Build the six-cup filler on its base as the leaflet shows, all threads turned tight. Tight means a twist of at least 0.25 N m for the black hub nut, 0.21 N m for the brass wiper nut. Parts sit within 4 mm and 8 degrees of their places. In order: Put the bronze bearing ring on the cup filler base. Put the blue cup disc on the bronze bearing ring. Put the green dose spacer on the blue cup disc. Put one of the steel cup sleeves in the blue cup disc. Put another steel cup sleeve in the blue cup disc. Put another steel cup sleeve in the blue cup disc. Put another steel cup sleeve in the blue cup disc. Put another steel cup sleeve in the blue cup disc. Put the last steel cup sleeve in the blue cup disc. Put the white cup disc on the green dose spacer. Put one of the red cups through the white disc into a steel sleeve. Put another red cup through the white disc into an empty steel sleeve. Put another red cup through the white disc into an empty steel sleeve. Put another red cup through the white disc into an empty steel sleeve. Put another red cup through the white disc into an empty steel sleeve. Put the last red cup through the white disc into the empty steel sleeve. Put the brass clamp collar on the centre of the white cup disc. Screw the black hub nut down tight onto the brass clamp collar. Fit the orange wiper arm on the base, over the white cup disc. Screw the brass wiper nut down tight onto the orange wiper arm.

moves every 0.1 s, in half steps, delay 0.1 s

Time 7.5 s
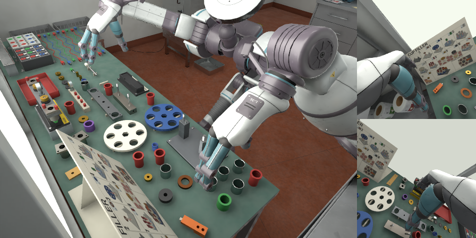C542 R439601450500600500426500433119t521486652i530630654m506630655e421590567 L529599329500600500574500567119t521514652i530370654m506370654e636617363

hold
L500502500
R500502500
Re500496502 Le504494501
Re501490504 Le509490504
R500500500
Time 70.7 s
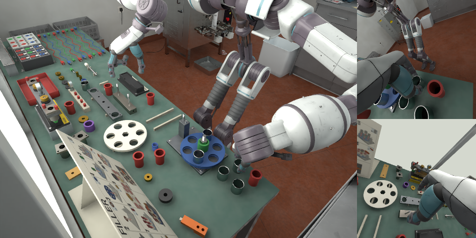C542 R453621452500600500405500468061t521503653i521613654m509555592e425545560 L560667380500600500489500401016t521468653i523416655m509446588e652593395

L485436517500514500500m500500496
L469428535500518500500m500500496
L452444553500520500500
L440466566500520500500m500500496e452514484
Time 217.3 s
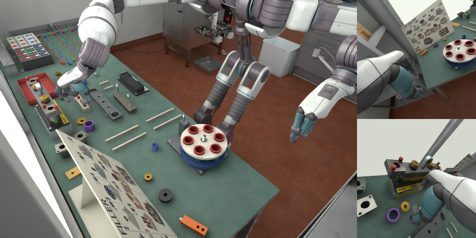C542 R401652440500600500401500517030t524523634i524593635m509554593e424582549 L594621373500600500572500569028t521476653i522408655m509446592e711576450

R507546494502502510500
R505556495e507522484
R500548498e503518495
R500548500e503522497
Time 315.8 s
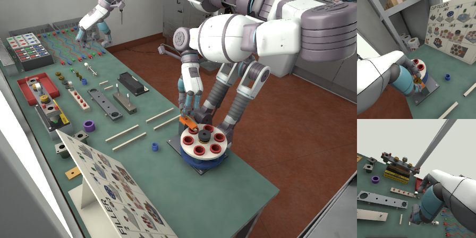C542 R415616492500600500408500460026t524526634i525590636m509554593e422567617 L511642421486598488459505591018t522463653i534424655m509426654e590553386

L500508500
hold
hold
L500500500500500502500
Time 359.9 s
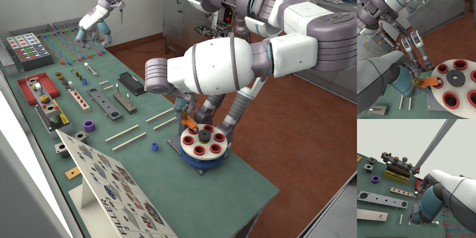C542 R415616492500600500408500460026t524526634i525590636m509554593e422568617 L510645420502600504449505414030t521468654i534417655m509417655e595558385

Lt500494500i500507500m500506500
Lt500499499i500502499m500501499
Lt501487496i499507497m500506497
Lt503474491i498512495m500511494
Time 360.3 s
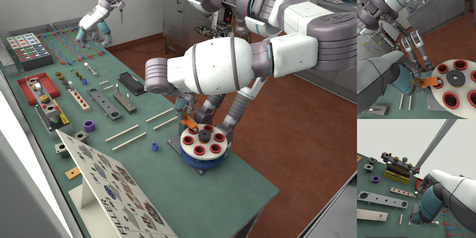C542 R415616492500600500408500460026t524526634i525590636m509554593e422568617 L510645420502600504449505414021t521463654i534422655m509422655e595558385

L500500500t504466487i497517494m499516493
L500498500500504500500e492494502
L500498502500516500500e484488503
L500498502500530500500t503469488
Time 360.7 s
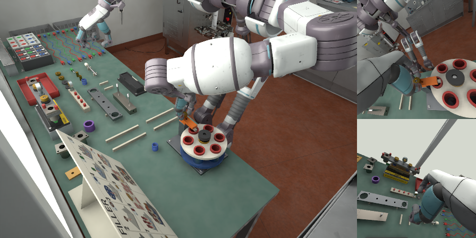C542 R415616492500600500408500460026t524526634i525590636m509554593e422568617 L510645420502600504447505415016t522460653i534424654m508423654e595557385

L500498502500536498500
L500498502500536498500
L500498502500538500500e468494505
L500498502500538500500
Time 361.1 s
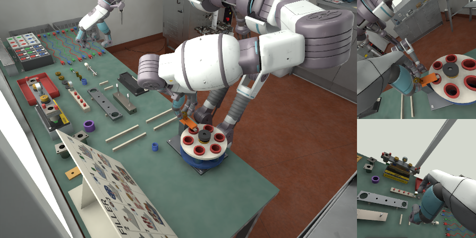C542 R415617492500600500408500460026t524526634i525590636m509554593e422567617 L510645420504600504427505432016t522460653i534424654m508423654e589557386

L501498504500538500500
L500498502500538500500e475492505
L500498502500538498500
L501498504498538498500
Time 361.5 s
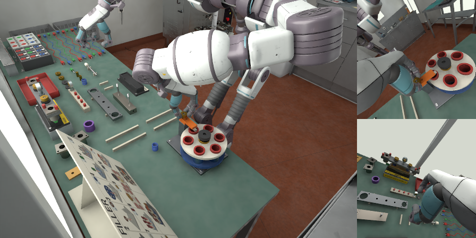C542 R415616492500600500408500460026t524526634i525590636m509554593e422568617 L510645420504600503411505455016t523461653i534424654m508424654e583555387

L500498502500536500500t501468487m500513494e477490507
L502498502500536500500
L502498502500538500500
L502498502500538498500
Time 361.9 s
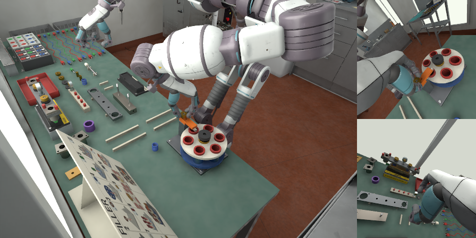C542 R415616492500600500408500460026t524526634i525590636m509554593e422568617 L510645420505600501402505481016t524461653i534424654m508424654e578554388

L502498502498538498500t499468487e485490505
L502498502498536500500
L504498499500522500500
L503498497500508500500
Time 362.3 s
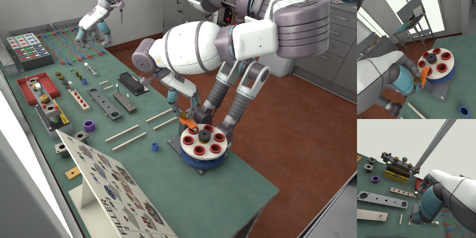C542 R415617492500600500408500460026t524526634i525590636m509554593e422568617 L510645420505600500400505507016t524460653i534423655m508425653e575553389

Lt498469488m500511495
hold
Lt497476492i498513496m500509497
L502498498500498500500t499492498i499504499m500503499
L502498498500494500500t500501500i500499500m500499500
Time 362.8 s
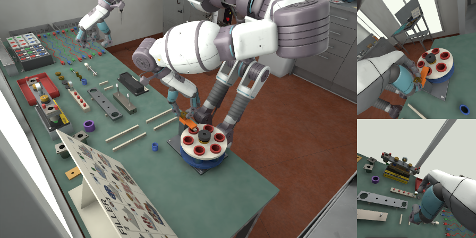C542 R415616492500600500408500460026t524526634i525590636m509554593e422568617 L510645420505600499400505508016t524461653i534423655m507425654e575553389

L502500498500488500500
L502500498500484500500i500499500
L502500498500474500500t500500499i500499500m500499500e508498498
L502500498500460500500t501501500i500497500m500497500
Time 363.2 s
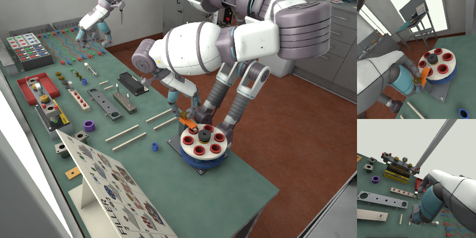C542 R415616492500600500408500460026t524526634i525590636m509554593e422568617 L510645420505600500400505498021t524464653i534421655m507423654e576553389

L502500498500444500500t500504500i500495500m501493500
L502500498502430500500t499504500i500496500e535512491
L501500496502422500500t498503500
L502500498502422500500t498501500e555514488
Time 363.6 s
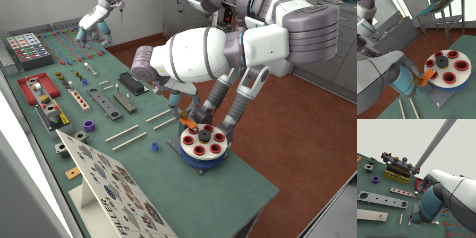C542 R415616492500600500408500460026t524526634i525590636m509554593e422568617 L510645420505600502411505455030t523468653i534417655m508417654e580555387

L502502500500422502500e561512489
L500498498500426502500
L502498498502454502500
L502498500502482502500
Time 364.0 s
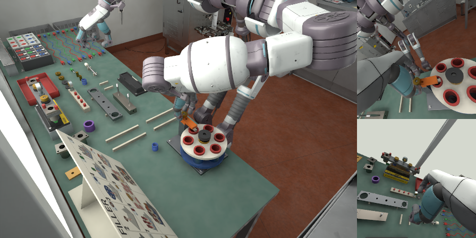C542 R415616492500600500408500460026t524526634i525590636m509554593e422568617 L511645420503600504446505416031t522468653i534416655m508416654e592557385

hold
hold
hold
hold
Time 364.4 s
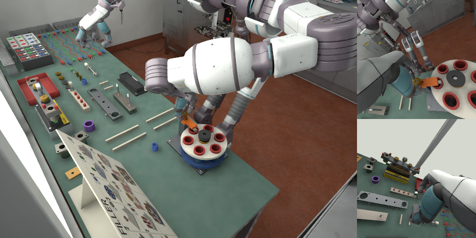C542 R415616492500600500408500460026t524526634i525590636m509554593e422568617 L511645420503600504449505414031t522468653i534416655m508416654e595558385

Lt499496500i500504500m501502501
Lt499495500i500506500m501504501
Lt500495500
Lt500496500i500506500m500506500
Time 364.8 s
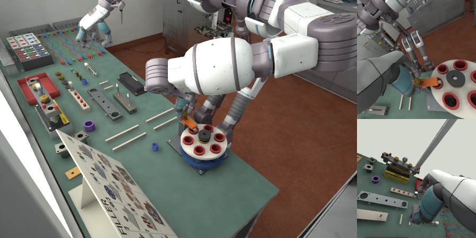C542 R415616492500600500408500460026t524526634i525590636m509554593e422568617 L511645420502600505449505414024t521465653i534421655m509419655e595558385

Lt500501500i500506500m500506500
L500500500i500501500m500506500
Lt501493498i499503498m500503498e496494501
Re501494504 Lt502479494i498509497m499508496
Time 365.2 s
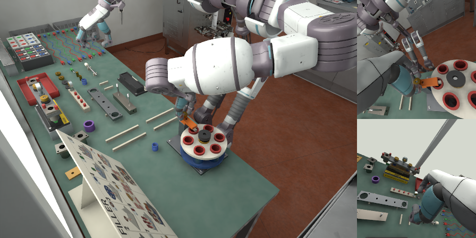C542 R415616492500600500408500460026t524526634i525590636m509554593e422568617 L511644420502600505449505414021t521465653i534424655m509423656e595558385

Lt503468489i497515495m499513493
Lt504466488i497516495m499515493
L500500500500508500500i497518493m499516492
L498500500500524500500
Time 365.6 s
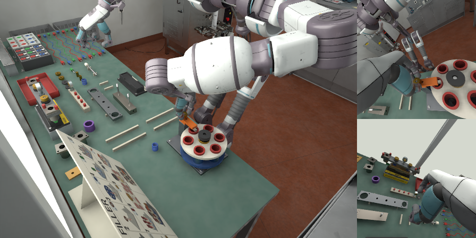C542 R415617492500600500408500460026t524526634i525590636m509554593e422567617 L511645420502600505449505414017t521461653i533425655m509423654e595556385

L498500500500534500500m499516493
L500500500500538498500
L500500500500538498500
L500500500500538500500t499468488m499514494
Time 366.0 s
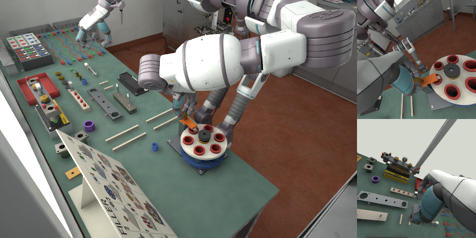C542 R415616492500600500408500460026t524526634i525590636m509554593e422567617 L510645420504600504429505430016t525461653i534424655m509425654e589557386

L500500500500538500500e471488506
L502500500500536500500
L500500500500538500500t495469488m500513494
L502500500500538498500
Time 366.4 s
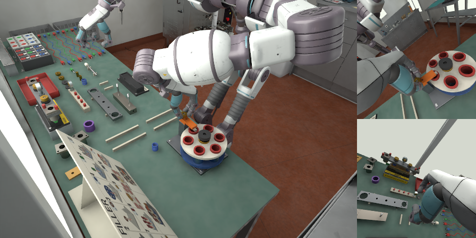C542 R415616492500600500408500460026t524526634i525590636m509554593e422567617 L510645420504600503413505451015t527460653i534424655m508425654e583555387

L502500500500538498500e475490507
L502500500500538500500t493469487
L502500500498538500500
L502500500498540500500t491470487m500512494
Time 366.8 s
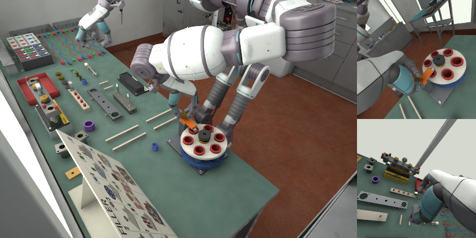C542 R415616492500600500408500460026t524526634i525590636m509554593e422566617 L510645420505600502403505477014t529460653i534424655m508426654e579554388

L502500500500540500500e483490506
L500500502500540500500t489470488i497517494m500513494
L501498506500530498500
L501498506t488471488i498512496m500516493
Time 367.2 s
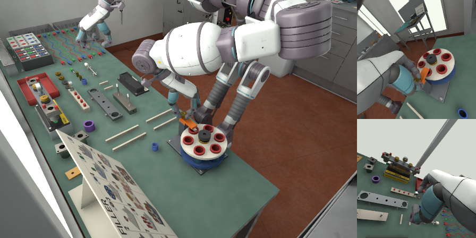C542 R415617491500600500408500460026t524526634i525590636m509554593e422567617 L510645419505600500400505505013t529459652i534428654m508424654e576553389

L501500506500506500500
hold
Lt486471488
L501498506t494485496i499506498m500508497
Lt501500500i500499500m500501500
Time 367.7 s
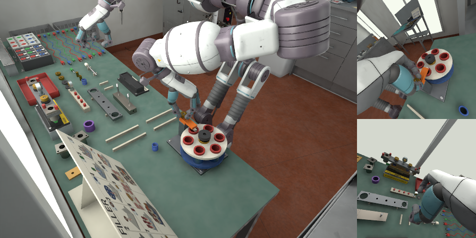C542 R415617492500600500408500460026t524526634i525590636m509554593e422567617 L510645419505600499400505508013t529459653i534427654m508424654e575553389

Lt500501500m500499500
L501498504
Lt497500500i499500500m500499500
L500498502t498500500i500499500m500499500
L500484502t497504500i500495500m500495500
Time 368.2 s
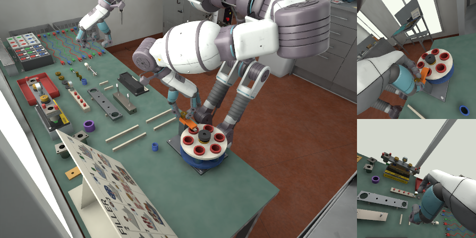C542 R415616492500600500408500460026t524526634i525590636m509554593e422567617 L510644420505600499401505509018t531462653i535425654m508422655e575552389

L500462502500498500500t494507499i500490499m501492499
L504450501500490502500t492507500i499491500m501494500e518478500
L514456499500476502500t494503500i499495500m501498500e530478498
L522466497500468502500e536484494
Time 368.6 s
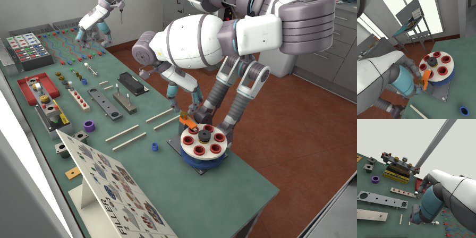C542 R415616492500600500408500460026t524526634i525590636m509554593e422567617 L511638420505600499400505506031t525468653i534416654m508415654e578550389

L525470495500466502500i500501500
L527472494500466502500
L527470494500466502500
L532474495500466500500
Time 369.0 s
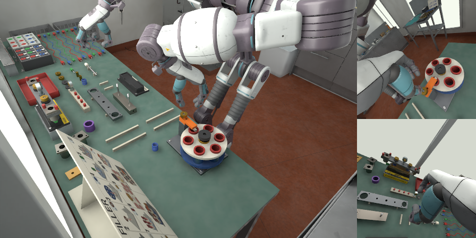C542 R415616492500600500408500460026t524526634i525590636m509554593e422568617 L516630419503600500402503481032t522468653i534416654m509416654e587547388

L532474495500466502500e554494497
L532474495500464502500e559494498
L532474495500466502500e561494499
L534482495500466502500e557500500
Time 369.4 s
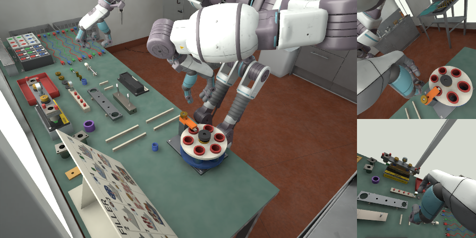C542 R415616492500600500408500460026t524526634i525590636m509554593e422567617 L522624418501600500410501456032t522468653i534416654m509416654e599546387

L531484493500466502500
L526494497500474500500
L514504499
L500500498500498500500
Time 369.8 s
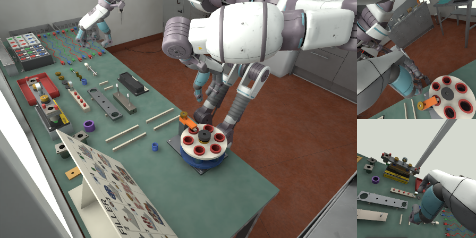C542 R415616492500600500408500460026t524526634i525590636m509554593e422567617 L529622417500600500423500436032t522468653i534416654m509416654e611547387

hold
L498500500
hold
L500502500500498500500
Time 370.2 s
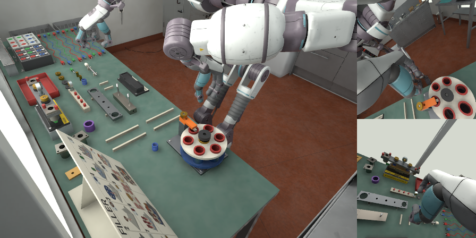C542 R415617492500600500408500460026t524526634i525590636m509554593e422567617 L529622417500600500423500436032t522468653i534416654m509416654e612547387

L488512501502492500500t500497500m500502500
L472522504502486498500t500499500m500501500
L458534505502480498500t500498500m500501500
L450542506503476497500t499501500m500499500e456510497
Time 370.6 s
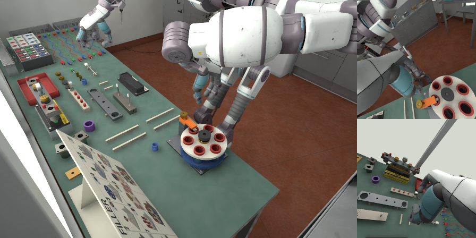C542 R415616492500600500408500460026t524526634i525590636m509554593e422567617 L527624418501600501427501431030t522467653i534416654m509417654e609548386

L448544507504474499500e456514497
L448542507504474499500e459514499
L456540505502478500500t500501500
L464534504502482500500
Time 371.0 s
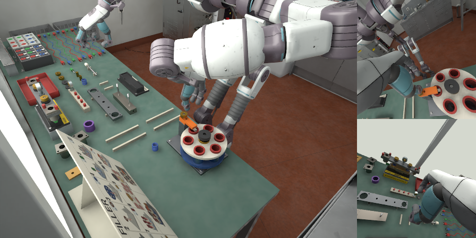C542 R415617492500600500408500460026t524526634i525590636m509554593e422567617 L516633419503600503441504419031t521467653i534416654m509416654e599551386

L480530502
L494530501500496502500
L500528500
L502524500e494508499
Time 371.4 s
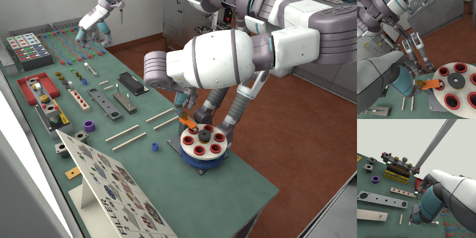C542 R415616492500600500408500460026t524526634i525590636m509554593e422567617 L510640420503600504449505414031t521468653i534416654m509416654e595554385

L500518500e498500500
L498512500
hold
hold
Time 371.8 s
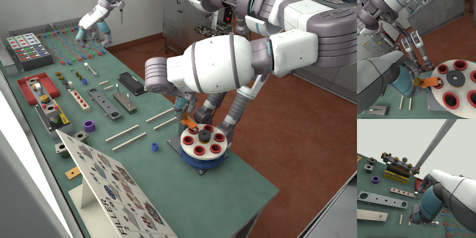C542 R415616492500600500408500460026t524526634i525590636m509554593e422566617 L510644420502600504449505414031t521468653i534416654m509416654e594555385

hold
hold
Lt500499500m500502500
Lt500496500i500504500m500505500
hold
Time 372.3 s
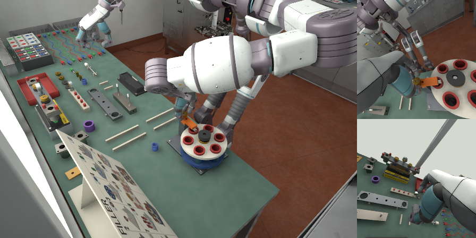C542 R415616492500600500408500460026t524526634i525590636m509554593e422567617 L510645420502600504449505414031t521468653i534416654m509416654e594556385

Lt500496500i500504500m500505500
Lt500496500i500504500m500505500
Li500504500m500505500
Lt500501500i500504500m501500500
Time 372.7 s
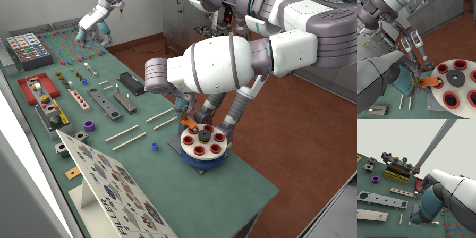C542 R415616492500600500408500460026t524526634i525590636m509554593e422567617 L510645420502600504449505414021t521464653i534421654m509422655e594556385

Lt500494498i499502499m500503498
Lt502481494i498507497m500509495
Lt503471490i498512496m499514494
L500500500500502500500t502477493i499510497m499511496
L500498500500512500500t502479493
